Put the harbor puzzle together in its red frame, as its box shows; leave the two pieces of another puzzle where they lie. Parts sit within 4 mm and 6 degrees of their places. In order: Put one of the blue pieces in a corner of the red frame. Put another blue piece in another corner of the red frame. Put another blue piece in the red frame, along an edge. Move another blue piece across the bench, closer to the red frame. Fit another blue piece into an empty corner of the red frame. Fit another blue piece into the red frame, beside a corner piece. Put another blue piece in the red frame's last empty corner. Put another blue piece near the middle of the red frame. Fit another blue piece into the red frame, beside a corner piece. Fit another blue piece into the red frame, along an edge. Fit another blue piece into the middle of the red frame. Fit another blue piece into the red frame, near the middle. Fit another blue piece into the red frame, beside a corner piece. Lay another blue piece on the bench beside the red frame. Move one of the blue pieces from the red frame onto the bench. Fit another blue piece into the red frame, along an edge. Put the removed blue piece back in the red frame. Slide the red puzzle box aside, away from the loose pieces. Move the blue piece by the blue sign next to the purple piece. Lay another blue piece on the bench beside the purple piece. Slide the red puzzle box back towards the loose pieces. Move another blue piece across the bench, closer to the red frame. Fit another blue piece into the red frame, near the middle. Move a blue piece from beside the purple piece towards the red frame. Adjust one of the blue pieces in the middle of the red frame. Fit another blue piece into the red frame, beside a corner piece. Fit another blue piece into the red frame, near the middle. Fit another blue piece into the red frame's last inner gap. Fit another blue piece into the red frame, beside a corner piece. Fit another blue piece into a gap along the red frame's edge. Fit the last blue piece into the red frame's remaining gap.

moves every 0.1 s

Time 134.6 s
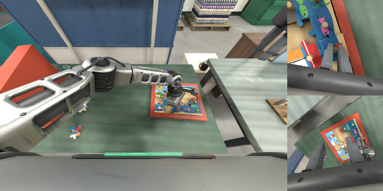C557 R596554325500600500465500406044e621524262 L547631309534591476442500419010e464555302 E500557

hold
L500501500
L500496499
L500492499
L500490500
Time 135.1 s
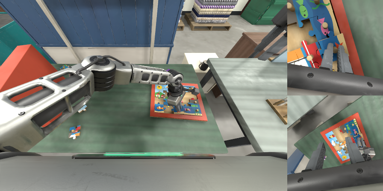C557 R596554325500600500465500406044e621524262 L547629309533591475442499419010e464553302 E500557

hold
L500498500
L500499500
hold
hold
